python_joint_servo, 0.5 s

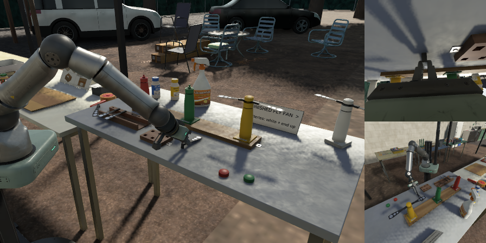R joints 20 47 22 92 47 28 -99, 702 75 29, 42 53 -73, -79 62 0, 10. Torso joints 500. Base. Camera 684 -920 566, 1 91 -41, 100 -1 0
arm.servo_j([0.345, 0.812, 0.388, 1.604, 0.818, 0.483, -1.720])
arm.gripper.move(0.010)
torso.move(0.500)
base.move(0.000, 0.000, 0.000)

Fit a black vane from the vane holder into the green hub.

arm.servo_j([0.044, 0.633, 0.115, 1.625, 0.743, 0.458, -1.230])
arm.gripper.move(0.007)
